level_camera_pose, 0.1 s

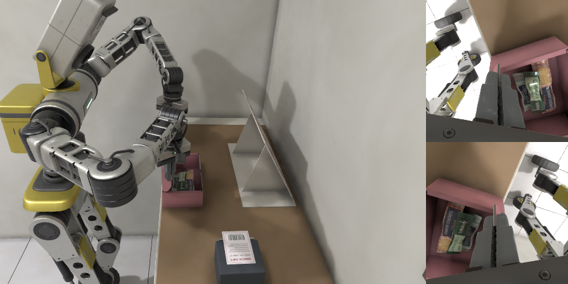R -99 637 825, -5 100 7, -79 0 -61, 2. L -125 637 1116, -4 100 -8, 89 0 -46, 2. Base. Camera 808, 3 52 85, 100 -6 0
R475659456495600507421500439002 L469659529496600492589500454002 B500500500

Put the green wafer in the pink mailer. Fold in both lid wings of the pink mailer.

R478659459493600505444501417001 L472659526494600494569499428002
